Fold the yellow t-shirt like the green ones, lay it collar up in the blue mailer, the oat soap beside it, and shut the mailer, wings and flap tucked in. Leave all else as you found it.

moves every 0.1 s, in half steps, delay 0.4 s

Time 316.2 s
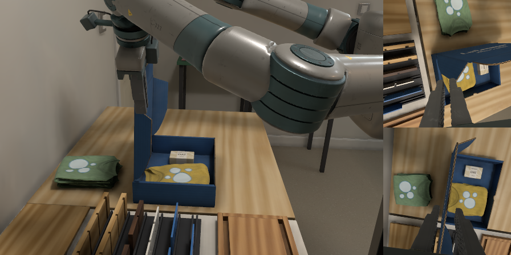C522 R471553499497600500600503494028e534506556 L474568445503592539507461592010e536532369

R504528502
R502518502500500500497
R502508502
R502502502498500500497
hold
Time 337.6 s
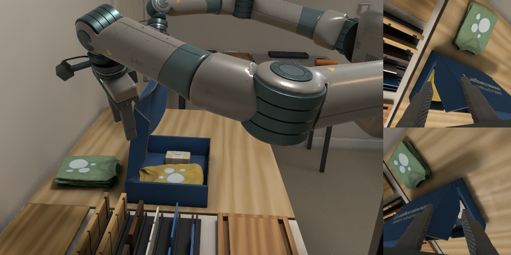C522 R472581546497587452565538565053e554519613 L464580449505588547447462576053e533538373

R502498476 L508500526
R503498486
L504498506
hold
hold
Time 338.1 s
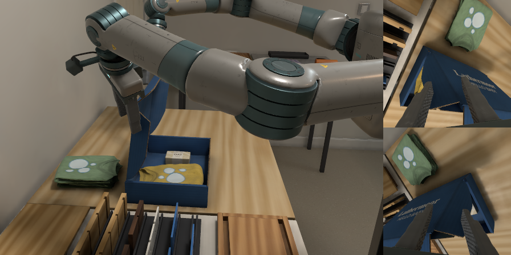C522 R472580537497588452565538566053e551517609 L466580458504588547447462576053e531538377

hold
R504498498 L504498504
R506498494 L506498506
R509500487 L511498509
R511500483 L513500515
R511500479 L513500519
R510500475 L513500521
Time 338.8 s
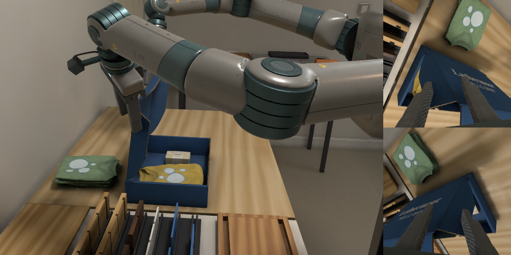C522 R472580536497588452565538565053e550517608 L466580459504588547447462576053e531538378

R508500475 L514500523
R510500475 L515500521
R515502479 L519502517
R519504485 L523504510
R523506490 L524506506
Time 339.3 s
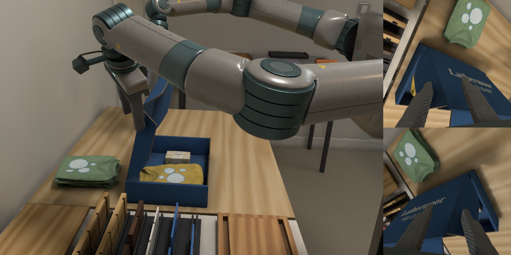C522 R474581532497588452565538565053e550517607 L468581462504588547447462576053e531539378

R526508494 L526508502
R528508496 L526510500
R528510496 L526510500
R528510496 L526510500
R526510496 L526512500
